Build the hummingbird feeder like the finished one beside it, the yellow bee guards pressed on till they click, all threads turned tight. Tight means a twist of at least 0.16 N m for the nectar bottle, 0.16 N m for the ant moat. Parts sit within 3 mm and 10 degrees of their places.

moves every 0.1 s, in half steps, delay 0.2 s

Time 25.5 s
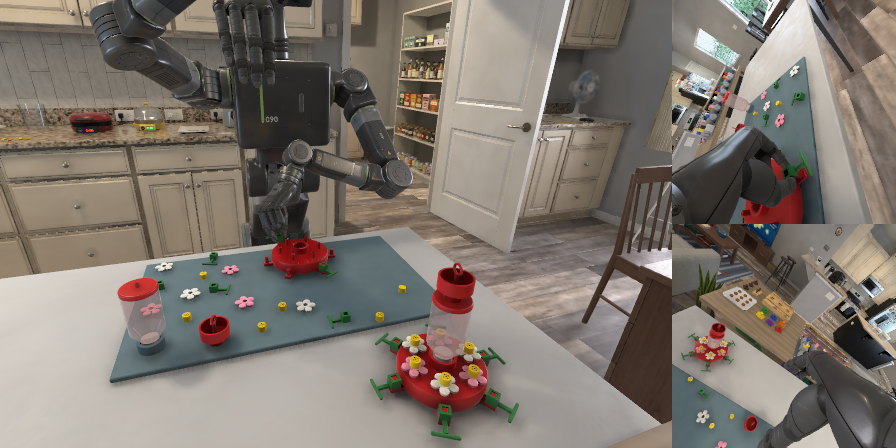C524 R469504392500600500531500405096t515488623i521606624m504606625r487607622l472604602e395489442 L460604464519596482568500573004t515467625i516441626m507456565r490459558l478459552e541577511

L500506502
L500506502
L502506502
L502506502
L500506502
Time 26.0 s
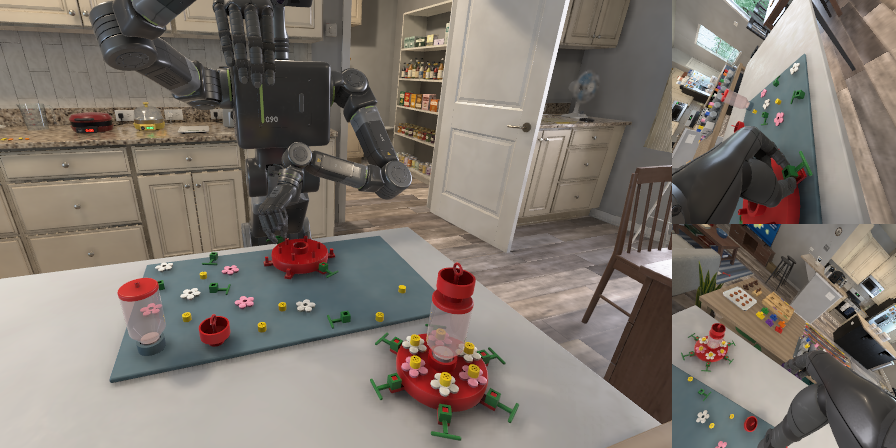C524 R469504392500600500531500405096t515488623i521606624m504606625r487607622l472604602e395489442 L461605463520596483567500574004t515467625i516441626m507456565r490459558l478459552e541578511

L500508502
L500510502
L502512502
L502512502e506498501
L500512502
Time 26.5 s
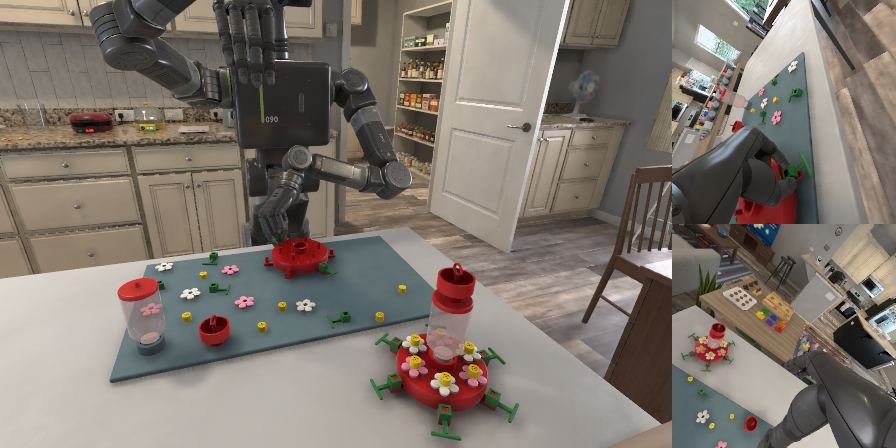C524 R469504392500600500531500405096t515488623i521606624m504606625r487607622l472604602e395489442 L461608463520596483567500574004t515467625i516441626m507456565r490459558l478459552e541579512

L500498502
hold
hold
hold
hold
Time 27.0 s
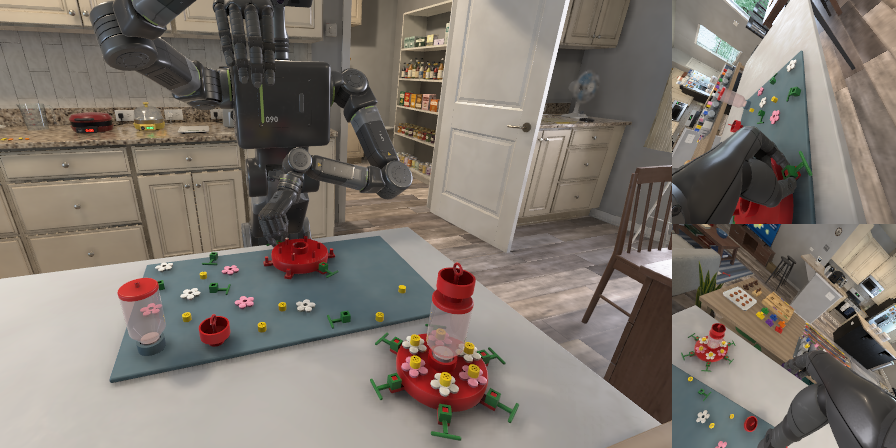C524 R469504392500600500531500405096t515488623i521606624m504606625r487607622l472604602e395489442 L461609463520596483567500574004t515467625i516441626m507456565r490459558l478459552e541578512

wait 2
R501498504
R505500507502500496500
R513502510505500491500
R520506515510500483500e494502499
R528508522515502478500e494500499
R533506526518504472500e490504499
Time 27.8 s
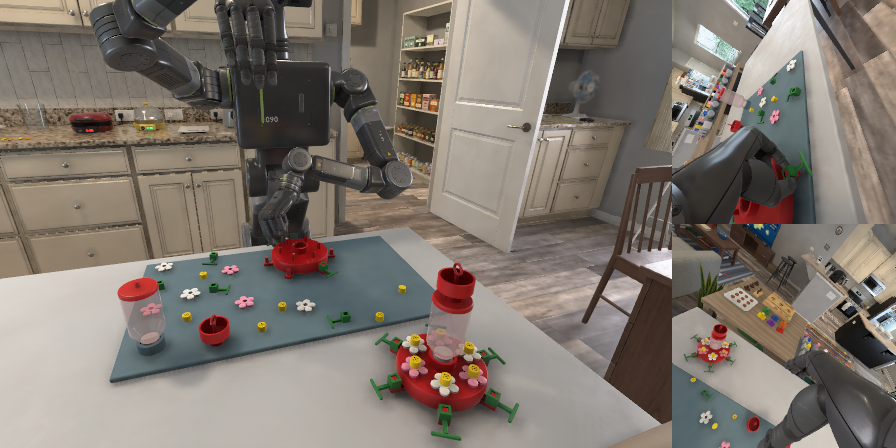C524 R471505392504600503531501405096t515488623i521606624m504606625r487607622l472604602e395490441 L461609463520596483567500574004t515467625i516441626m507456565r490459558l478459552e541578512

R540506533524504467500e488510499
R546506538529506459500e484512498
R551502545538508456500e486514498
R552496551544510453500e484514498
R554486555553514448500e482516498
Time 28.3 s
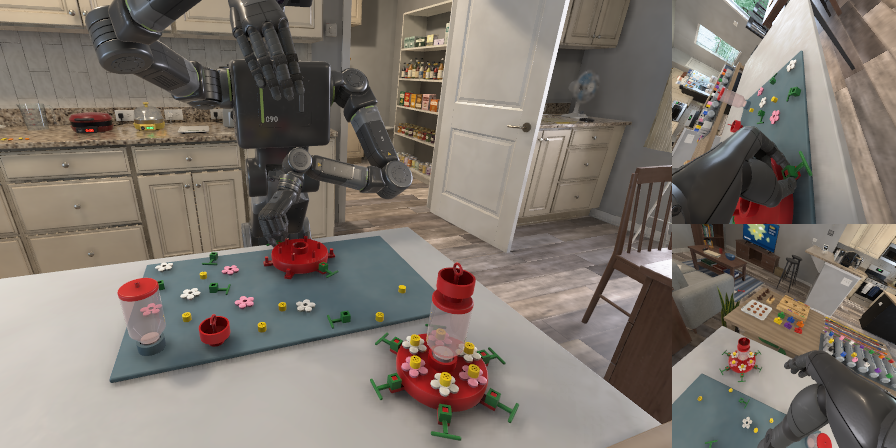C524 R481507400531593521529512405096t515488623i521606624m504606625r487607622l472604602e392492441 L461609463520596483567500574004t515467625i516441626m507456565r490459558l478459552e541578512

R551478557559518445500e476516499
R547468556569520444500e480518498
R542456552577522445500e478518499
R537446545589524445500e478520499
R528438534597526446500e474522501
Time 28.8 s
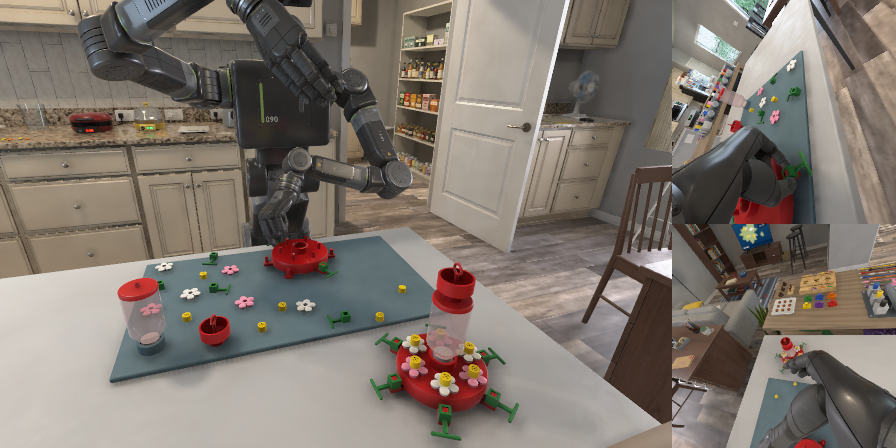C524 R495501414569552550529544415096t515488623i521606624m504606625r487607622l472604602e387496441 L461609463520596483567500574004t515467625i516441626m507456565r490459558l478459552e541578512

R518432520607528447500e474522501
R506430503615530452500e471522503
R496432485623528453500e469524504
R486442466630528456500e469528504
R476456449636526458500e471528505
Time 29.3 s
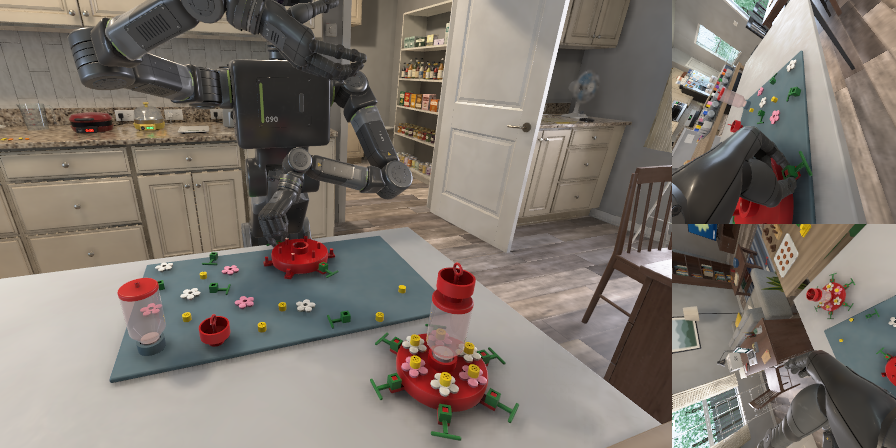C524 R501483418587472540543583465096t515488623i521606624m504606625r487607622l472604602e380501442 L461609463520596483567500574004t515467625i516441626m507456565r490459558l478459552e541578512

R468472434640524459500e471524506
R461496423644524461500e469524508 Le500504504
R456520418646522462500e469522508 Le500504504
R452544417646522462500
R448564419646524462500
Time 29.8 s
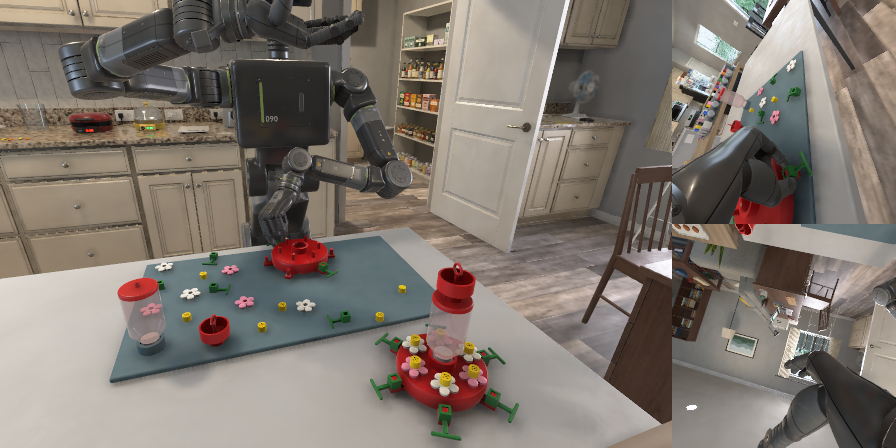C524 R493474400570440461572555543096t515488623i521606624m504606625r487607622l472604602e373506443 L461609463520596483567500574004t515467625i516441626m507456565r490459558l478459552e541578513

R447580427644528461500
R442590434637532465500
R442594450627538467500
R440594466614540474500
R443596485603542480500e483510508
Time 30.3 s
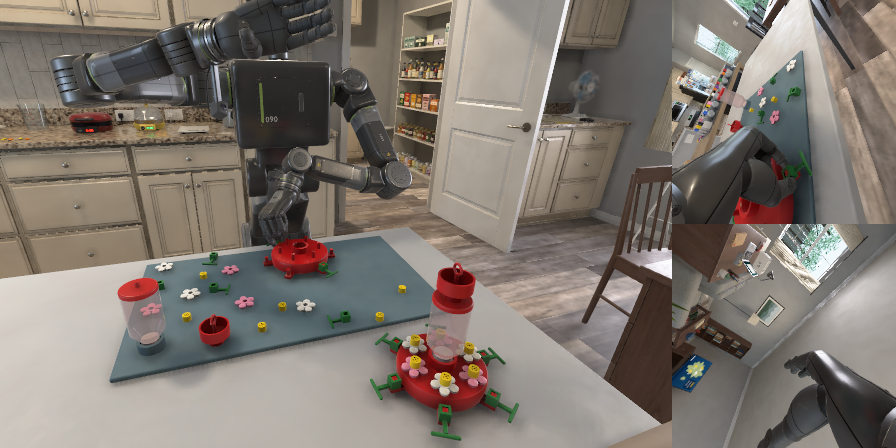C524 R478495379542508410587468538096t515488623i521606624m504606625r487607622l472604602e367510446 L461609463520596483567500574004t515467625i516441626m507456565r490459558l478459552e541578513

R444590499594540487500e483508508
R448586516588538491500
R450582530579536496500
R455572541571532499500
R458564547564530502500
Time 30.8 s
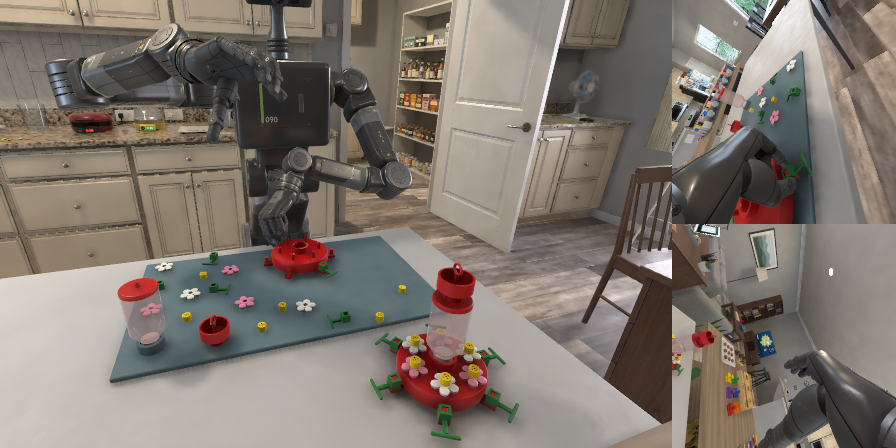C524 R463521378520572434582451471096t515488623i521606624m504606625r487607622l472604602e363512447 L461609463520596483567500574004t515467625i516441626m507456565r490459558l478459552e541579512

R462556550560526503500
R466546550552524506500e498502502
R468538548545520508500e494506503
R472530547539518509500e500504500
R477524541533514508500
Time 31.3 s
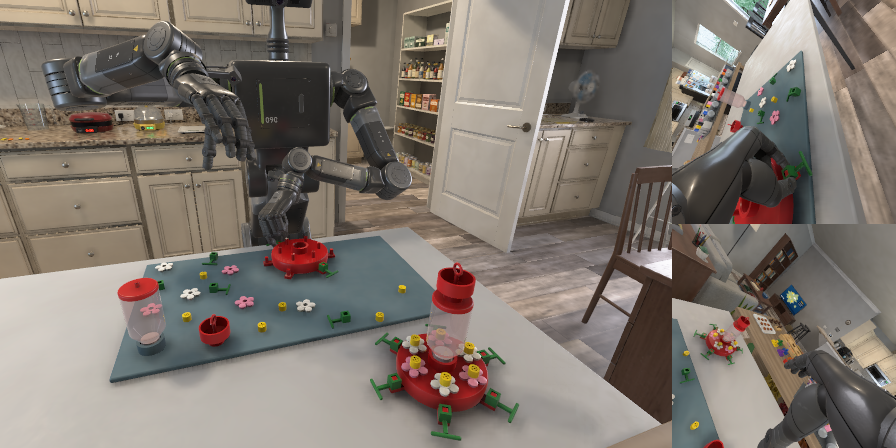C524 R453537390508596474571477434096t515488623i521606624m504606625r487607622l472604602e361512449 L461609463520596483567500574004t515467625i516441626m507456565r490459558l478459552e541578513

R481516538525510507500
R486512531519508506500
R489506523514506504500
R494504513510504503500
hold
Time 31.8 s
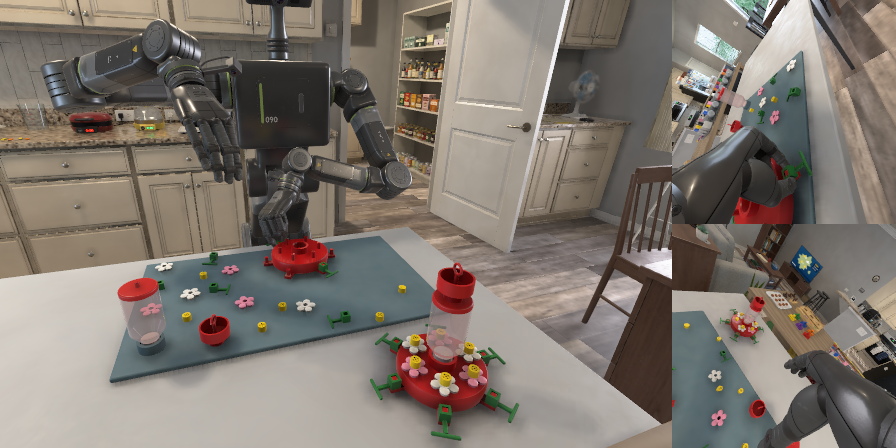C524 R447542400501600497565497424096t515488623i521606624m504606625r487607622l472604602e360512449 L461609463520596483567500574004t515467625i516441626m507456565r490459558l478459552e541579512

hold
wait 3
R501496504
R503494504
hold
hold
